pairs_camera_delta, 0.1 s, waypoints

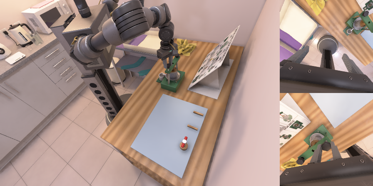R 169 -169 812, 19 63 76, -83 52 -22, 29. L 18 -522 893, 19 62 76, -7 78 -63, 110. Camera 766, -19 -62 -76

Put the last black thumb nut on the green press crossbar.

R: position x=+2 y=+4 z=+5 rotation rx=+0.3 ry=+0.4 rz=+0.6 grip=-9 | L: position x=+0 y=+0 z=+0
